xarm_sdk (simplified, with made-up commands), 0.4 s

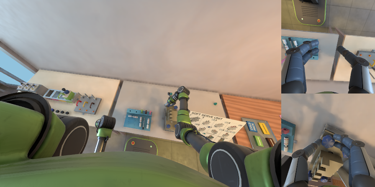R 526 -211 135, 0 0 -100, 50 -86 0, 28, tips 0 -24 146, 12 21 147, -12 22 146. L 198 295 238, 0 0 -100, 0 100 0, 48, tips 0 33 145, 12 -32 146, -12 -32 147. Base. Camera 98 12 1022, 50 8 -86, 16 -99 0
right.set_servo_cartesian([525.9, -210.7, 134.6, -179.8, 0.0, 30.3])
right.set_gripper_position(189)
right.move_thumb(0.0, -23.6, 146.0)
right.move_index(11.5, 21.3, 146.7)
right.move_middle(-11.5, 21.7, 146.5)
left.set_servo_cartesian([198.3, 295.3, 237.6, -179.8, 0.1, -180.0])
left.set_gripper_position(325)
left.move_thumb(0.0, 33.3, 145.2)
left.move_index(11.5, -32.0, 146.5)
left.move_middle(-11.5, -32.1, 146.6)
base.move(0.0, 0.0, 0.0)

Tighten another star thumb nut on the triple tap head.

right.set_servo_cartesian([526.6, -211.1, 134.2, -179.8, 0.0, 28.6])
right.set_gripper_position(55)
right.move_thumb(0.0, 7.7, 128.6)
right.move_index(11.5, -1.4, 136.5)
right.move_middle(-11.5, -2.2, 135.9)
left.set_servo_cartesian([198.7, 295.2, 237.6, -179.8, 0.2, -180.0])
left.move_thumb(0.0, 32.9, 145.2)
left.move_index(11.5, -32.1, 146.4)
left.move_middle(-11.5, -32.2, 146.5)
